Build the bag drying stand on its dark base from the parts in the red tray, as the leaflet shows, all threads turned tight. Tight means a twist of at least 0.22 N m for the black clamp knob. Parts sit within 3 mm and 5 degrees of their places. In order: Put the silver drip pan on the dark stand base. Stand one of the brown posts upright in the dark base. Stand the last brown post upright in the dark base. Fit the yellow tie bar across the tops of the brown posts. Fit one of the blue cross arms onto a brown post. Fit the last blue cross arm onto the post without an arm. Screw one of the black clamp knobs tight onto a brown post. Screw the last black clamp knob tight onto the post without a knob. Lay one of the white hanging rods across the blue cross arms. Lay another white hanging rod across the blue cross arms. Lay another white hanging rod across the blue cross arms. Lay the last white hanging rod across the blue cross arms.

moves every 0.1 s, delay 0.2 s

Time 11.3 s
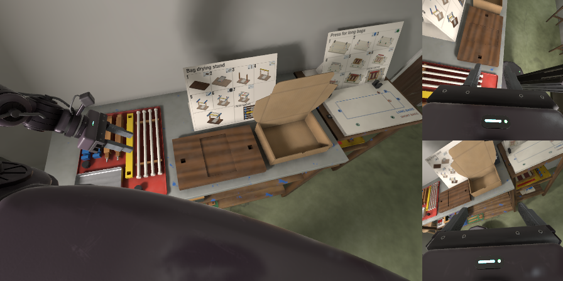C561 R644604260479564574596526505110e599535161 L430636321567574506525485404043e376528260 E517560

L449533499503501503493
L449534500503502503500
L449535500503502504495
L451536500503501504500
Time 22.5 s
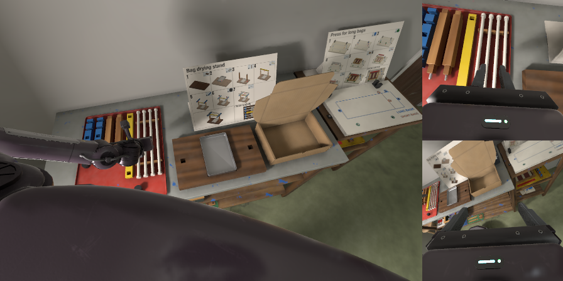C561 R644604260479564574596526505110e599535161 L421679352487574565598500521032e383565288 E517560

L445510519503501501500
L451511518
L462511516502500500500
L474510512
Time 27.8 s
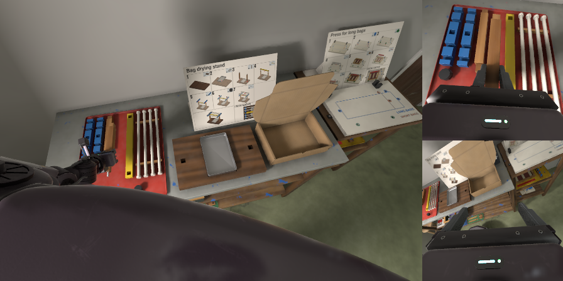C561 R644604260479564574596526505110e599535161 L392684340486571569598500519026e379562281 E517560

hold
L499500498
hold
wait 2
L509491500500498496500
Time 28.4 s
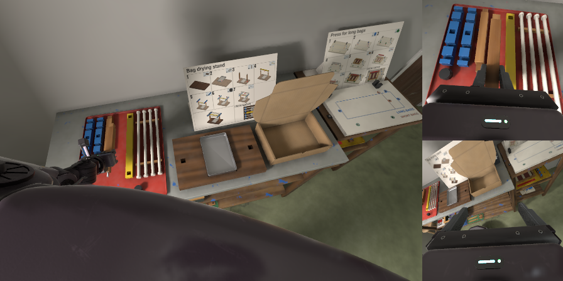C561 R644604260479564574596526505110e599535161 L392685339486571569598500519026e379563281 E517560

L520483501499497492500
L532477502498494486500
L543474503497492481500
L552474504496491479500
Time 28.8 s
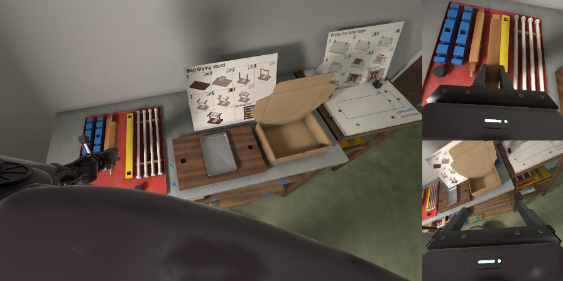C561 R644604260479564574596526505110e599535161 L401678340492573567596488525026e377558279 E517560

L557475504496491479500
L558477504494490479500
L559479505493490478500
L560481505493490479500
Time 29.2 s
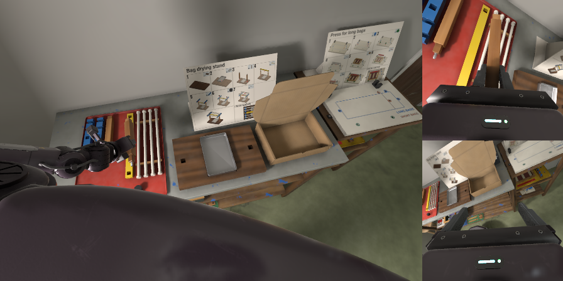C561 R644604260479564574596526505110e599535161 L425668342507579561583461540026e376553277 E517560

L559483504492489480500
L560484503490489480500
L561484504489489480500
L561485504489489481500e516513529
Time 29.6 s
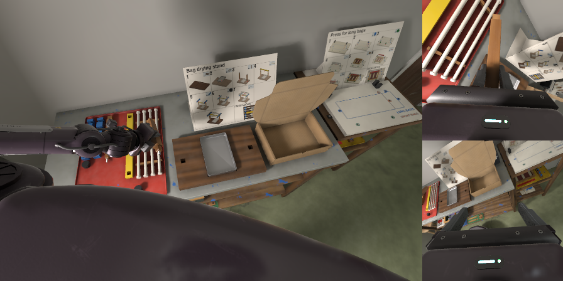C561 R644604260479564574596526505110e599535161 L452660345523581553559445559026e379558283 E517560

L560487504488489481500e519514530
L561487505488489482500e522517530
L561490502486489483500e526518531
L561489504486489483500
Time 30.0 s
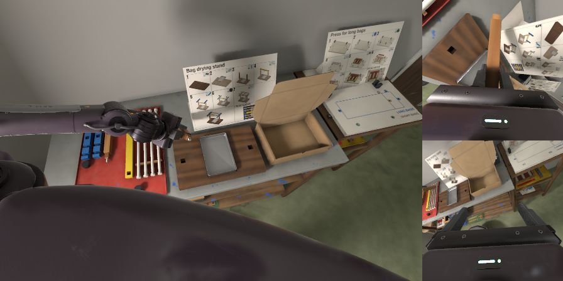C561 R644604260479564574596526505110e599535161 L480655347538582543532444577026e387565295 E517560

L561491504485489484500
L561493503484489484500
L561495503484490484500
L560498503483490486500e541518521
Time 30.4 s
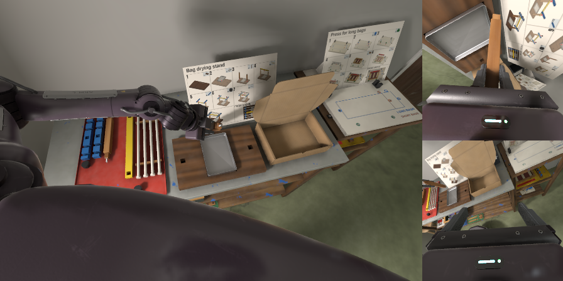C561 R644604259479564574596526505110e598535160 L511651349554579530502463593026e401573308 E517560

L559501503483490487500e544518518
L554505504483491488500e542520512
L545511502484492489500e537520506
L531512501489494492500
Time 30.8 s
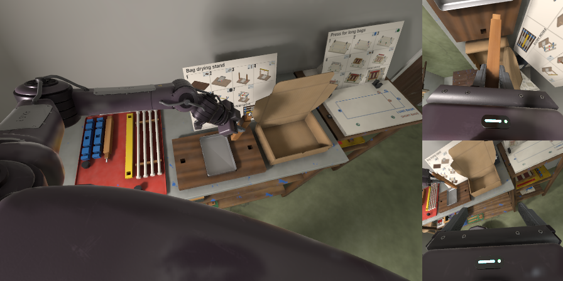C561 R644604259479564574596526505110e598535160 L537653351565574518483490598026e420582315 E517560

L517510500494497496500
L506505500497498498500
hold
hold
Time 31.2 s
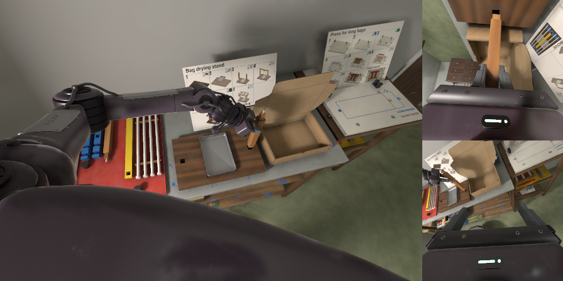C561 R644604259479564574596526505110e598535160 L545657351569571515478501598026e428587316 E517560

hold
hold
hold
L498499500
hold
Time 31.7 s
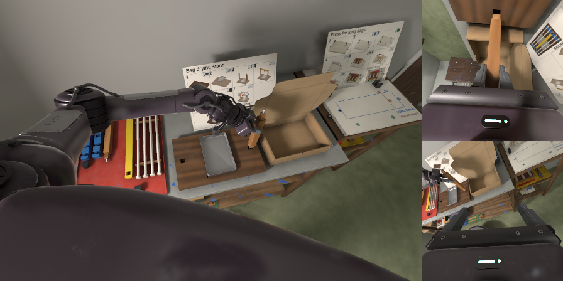C561 R644604259479564574596526505110e598535160 L545657351569571515478501598026e428587316 E517560

L498498500
hold
hold
hold
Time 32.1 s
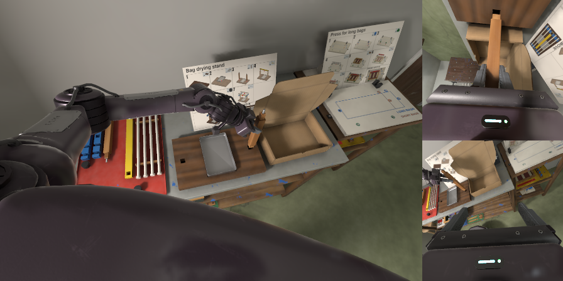C561 R644604259479564574596526505110e598535160 L545657351569571515478500598026e428587316 E517560

L499500499
L498503499
L498505499
L498504499
L498504498
L498505498
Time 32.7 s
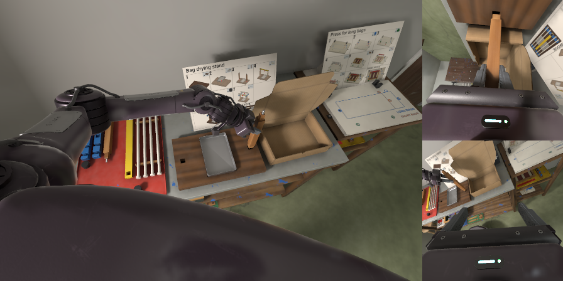C561 R644604259479564574596526505110e598535160 L544658351569571515478500598026e428587315 E517560

L499505499
L499504500
L498505499
L498504499
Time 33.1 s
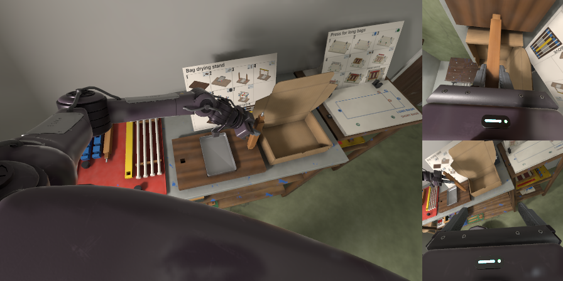C561 R644604259479564574596526505110e598535160 L544661351569571515478501598026e429589315 E517560

L498504499
L499504500
L499505499
L499505499
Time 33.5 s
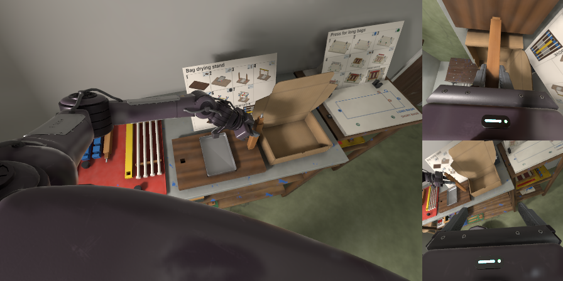C561 R644604259479564574596526505110e598535160 L544664351569571515478501598026e430589314 E517560

L499503499
hold
hold
L498500499500500499524
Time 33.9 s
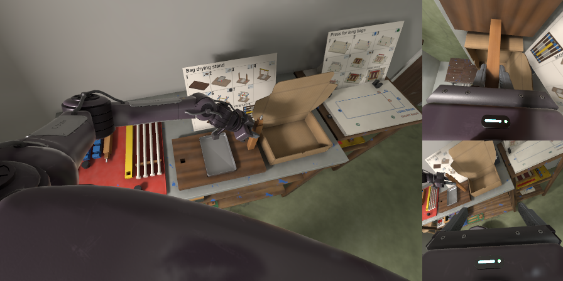C561 R644604259479564574596526505110e598535160 L544665351569571515478500598026e430590314 E517560

hold
L499500499500500500500
hold
hold
hold
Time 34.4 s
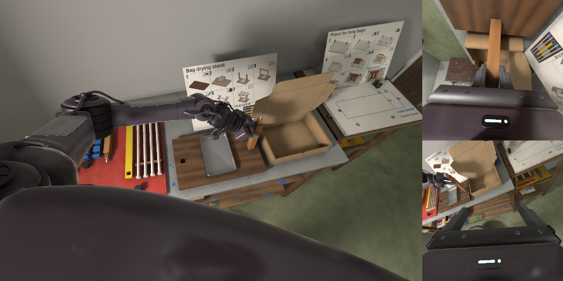C561 R644604259479564574596526505110e598535160 L544665351569571515478500598028e430590314 E517560

hold
hold
L497497499
L493488498
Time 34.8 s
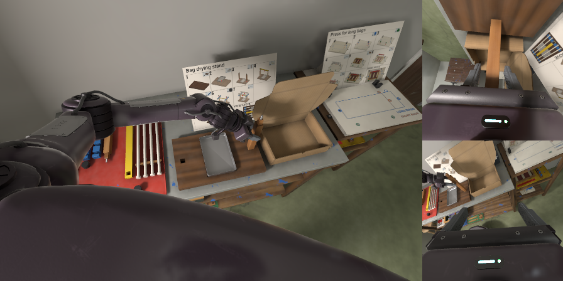C561 R644604259479564574596526505110e598535160 L544665351569571515478501598050e430590314 E517560

L488478497
L482469497
L476465497501501501500e474481501
L464471498506504504500e470477499
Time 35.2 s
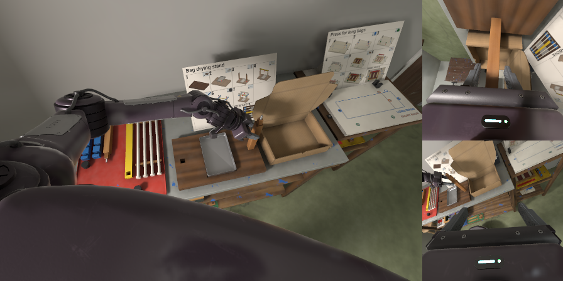C561 R644604259479564574596526505110e598535160 L541659350569571515478501598050e423587314 E517560

L453480499511506507497e465476494
L444490500514508510500
L439498501516510512500
L437503502515511513496
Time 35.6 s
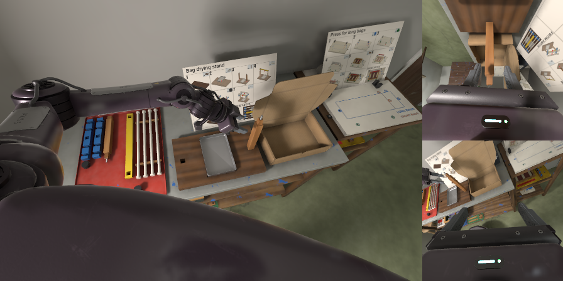C561 R644604259479564574596526505110e598535160 L524648350564574520485487598050e407576311 E517560

L437506502514511513497
L437507502514511513500
L437509502514511514500
L437510503513512514500
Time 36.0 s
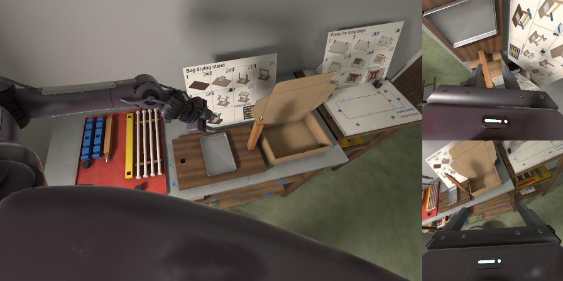C561 R644604259479564574596526505110e599535161 L492649351551581529509461592044e392568301 E517560

L437511503512512515497
L438512503512512515500
L438514503511512515500
L439514504510512516500
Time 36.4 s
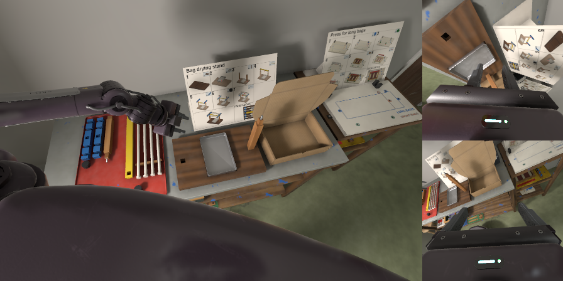C561 R644604260479564574596526505110e599535161 L468654352540585536532451581041e382561289 E517560

L439515504510512516497
L438516505509512516500
L439517505508512517500
L440517505508512518500
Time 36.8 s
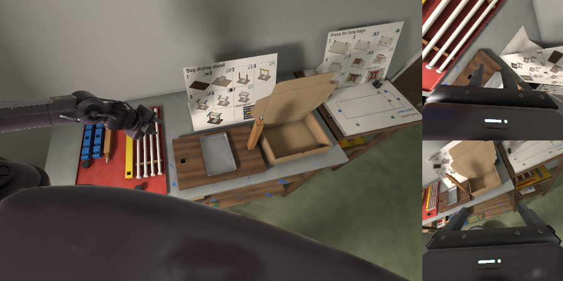C561 R644604260479564574596526505110e599535161 L441661354526587543558451565038e378555281 E517560

L440518505507512518500
L440520505506512518500
L441522506506512518497
L442523507505512518500
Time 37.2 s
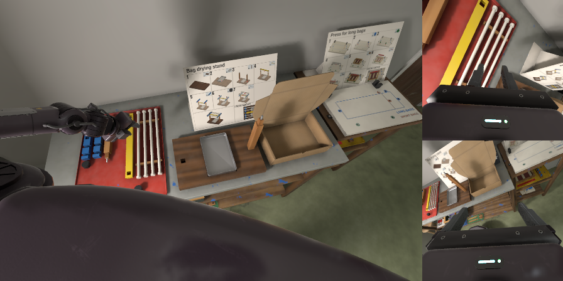C561 R644604260479564574596526505110e599535161 L410670357509586549583466544038e377554279 E517560

L444524508504512518500
L452525509503511517500
L460524509502509515500e509517515
L472519507501506511500
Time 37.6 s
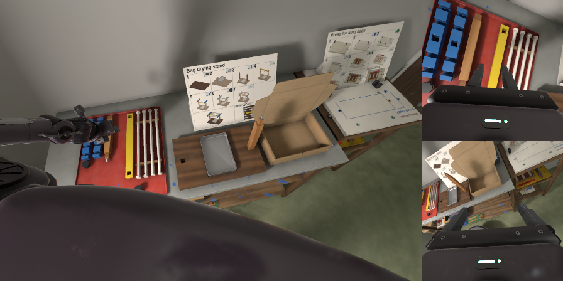C561 R644604260479564574596526505110e599535161 L389680361497584554595486528037e379560282 E517560

L484511506502504507500
L493506501501502504500
L498501499
hold
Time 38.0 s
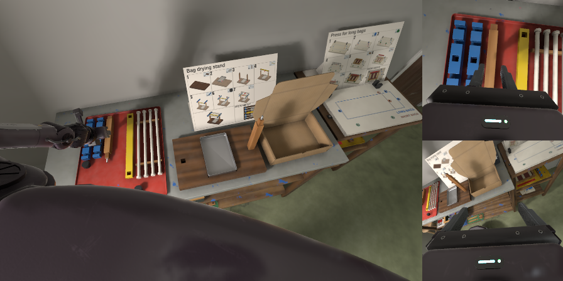C561 R644604260479564574596526505110e599535161 L378687364489582556598500519035e382565286 E517560

hold
hold
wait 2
L501499499
hold
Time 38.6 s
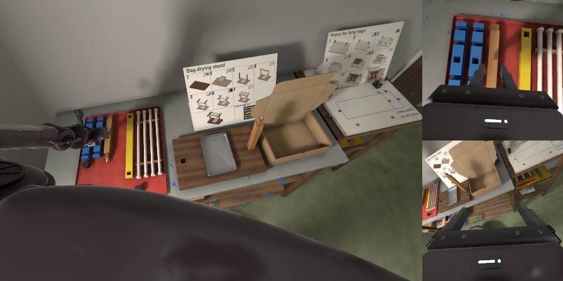C561 R644604260479564574596526505110e599535161 L378687364489582556598500519035e382565286 E517560

hold
L500501500
L499507504
L498513507
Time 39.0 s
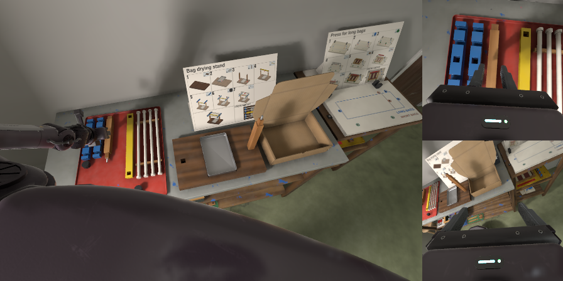C561 R644604260479564574596526505110e599535161 L378688364489582556598500519035e382565286 E517560

L498515508
L498515508500499500500
L498514507
L499512505
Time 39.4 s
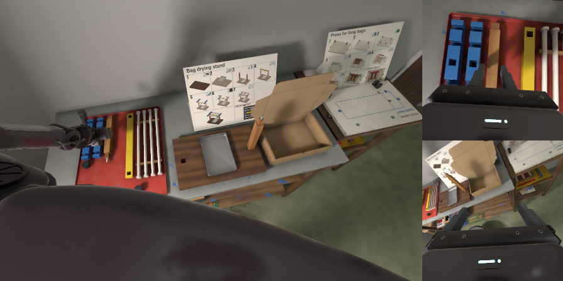C561 R644604260479564574596526505110e599535161 L377694367489582556598500520035e386571290 E517560

L499510505
L499509504
L500506501
hold
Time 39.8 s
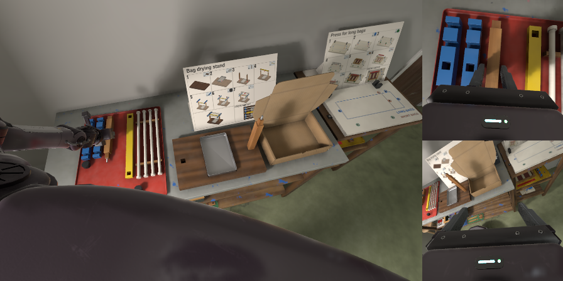C561 R644604260479564574596526505110e599535161 L376699370489582556598500520035e390577293 E517560

hold
L499499499500500500465
L499499500
hold
hold
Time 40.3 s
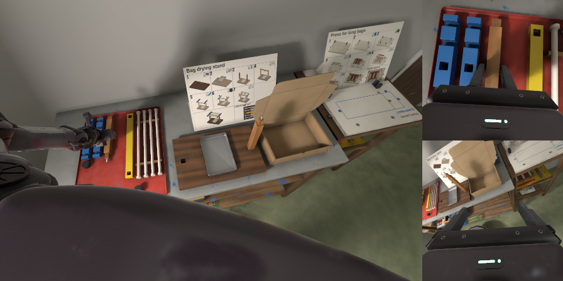C561 R644604260479564574596526505110e599535161 L376700370489582556598500520035e390578293 E517560

L500499499
hold
L500498499
L500490499
L499481499
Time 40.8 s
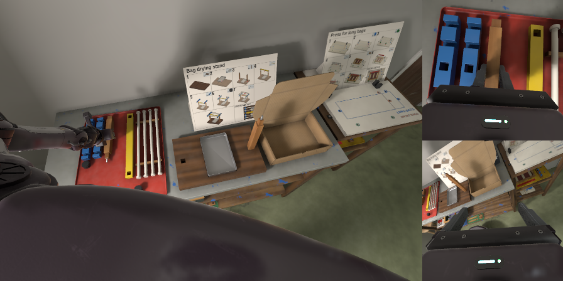C561 R644604260479564574596526505110e599535161 L376700370489582556598500520026e390578293 E517560

L499474499
L500470499
L500474499
L500482500
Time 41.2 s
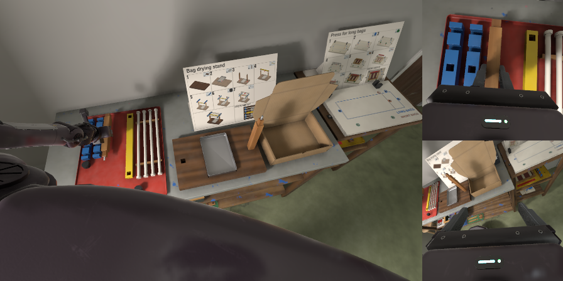C561 R644604260479564574596526505110e599535161 L376691370489582556598500520026e385569289 E517560

L501491500
hold
hold
hold
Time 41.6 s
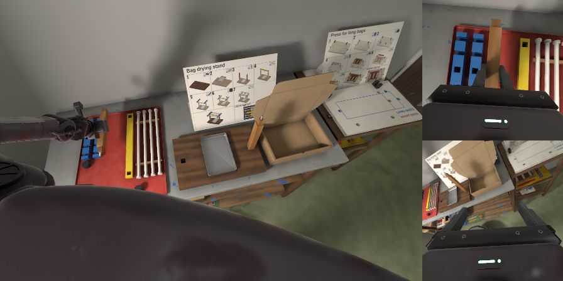C561 R644604260479564574596526505110e599535161 L376685370489582556598500520026e383566288 E517560

hold
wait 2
L500499498
hold
hold
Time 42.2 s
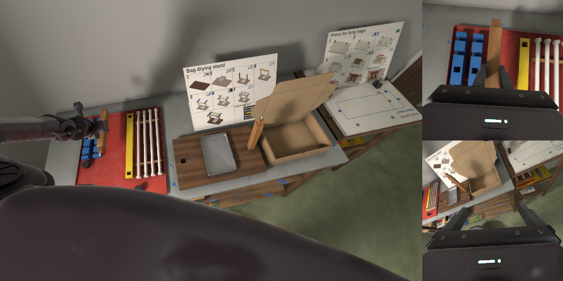C561 R644604260479564574596526505110e599535161 L377685370489582556598500520026e383566288 E517560

hold
L506489497500497494500
L514480494500494488500
L523475490499490482500
L533473487498487477500
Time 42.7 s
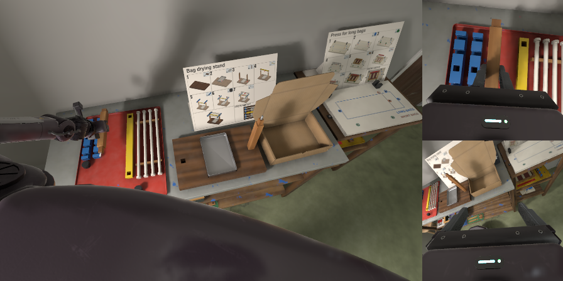C561 R644604260479564574596526505110e599535160 L379681369493583555597491524026e381562285 E517560

L541474485496486473500
L547477483494485471500
L550481481492484472500
L552484480490484472500
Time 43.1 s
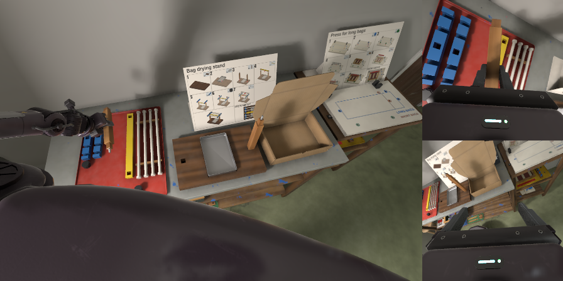C561 R644604260479564574596526505110e599535161 L394671364512585552582462543026e377554279 E517560

L553486479488484472500
L553489479487485473500
L553492479485485474500
L552493478483486475500
